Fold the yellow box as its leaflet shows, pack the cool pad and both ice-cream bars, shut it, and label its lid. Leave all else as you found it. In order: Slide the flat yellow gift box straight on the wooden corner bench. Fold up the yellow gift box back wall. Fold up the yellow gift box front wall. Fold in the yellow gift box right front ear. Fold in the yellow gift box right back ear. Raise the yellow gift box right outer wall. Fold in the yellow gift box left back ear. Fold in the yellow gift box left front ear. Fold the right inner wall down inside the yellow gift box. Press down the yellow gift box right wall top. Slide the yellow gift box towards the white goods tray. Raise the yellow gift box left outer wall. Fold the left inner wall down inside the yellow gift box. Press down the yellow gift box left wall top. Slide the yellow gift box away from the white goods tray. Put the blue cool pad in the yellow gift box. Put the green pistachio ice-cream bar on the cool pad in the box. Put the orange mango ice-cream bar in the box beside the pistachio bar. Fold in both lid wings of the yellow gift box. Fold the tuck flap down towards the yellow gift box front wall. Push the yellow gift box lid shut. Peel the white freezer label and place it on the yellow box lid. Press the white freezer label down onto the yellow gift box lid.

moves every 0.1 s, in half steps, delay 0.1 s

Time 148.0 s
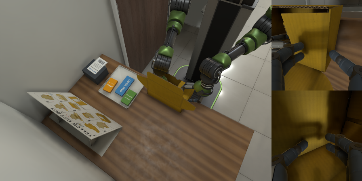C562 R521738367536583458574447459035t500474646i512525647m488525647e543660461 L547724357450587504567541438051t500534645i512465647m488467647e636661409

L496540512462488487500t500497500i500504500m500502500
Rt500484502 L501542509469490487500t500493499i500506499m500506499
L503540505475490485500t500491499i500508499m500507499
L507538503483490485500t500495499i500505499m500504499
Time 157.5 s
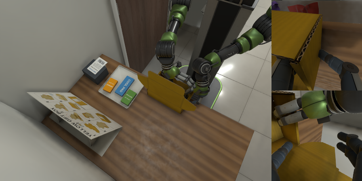C562 R539704359557552437552417479087t500444645i512549647m488548647e547661471 L552739353458589481573521435003t500510644i512490646m488490646e637661410

R419490570519520514500t500504500i500499500m500499500 L524500440
R418492568521516520500t500513500i500493500m500492500 L527500433500496500500
R419494569525508526500t500501499i500504500m500504500 L528500435
R419496570530502533500i500503500 L528498438498496501500
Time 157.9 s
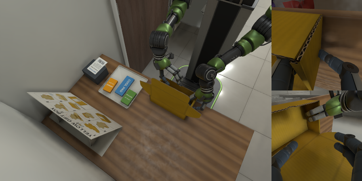C562 R525703370545564438556425464070t500455646i512543647m488542647e549661475 L556739343459589481575521437003t500510644i512490646m488490646e636661409

R420498571532498536500t500498500 L524498447497496499500
R416500569534496535500t500499500 L518498459t500479489i500519491m500519490
R407506559534496535500 L512498475t500493497i500507498m500507498
R395512545534498532500t500501500m500499500 L507498488498496497500t500501500i500499500m500499500
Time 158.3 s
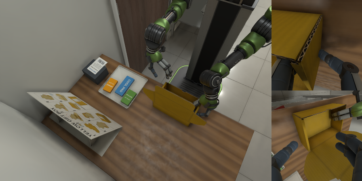C562 R510704382532582452570445454077t500452645i512546647m488546647e549661474 L559739335459589480576520438004t500511644i512490646m488490647e635661408

R383518527536498531500t500505500i500496500m500496500 L503498498497496495500t500502500i500498500m500498500
R373522516537498530500t500504500i500497500m500497500 L500498500496496493500t500499500i500500499m500500499
R367520508538498527500t500507500i500495500m500495500 L499500503496496493500t500500499i500499499m500500499
R365518507540498526500t500515498i500488499m500488499 L499496503496496493500t500503500i500496500m500497500
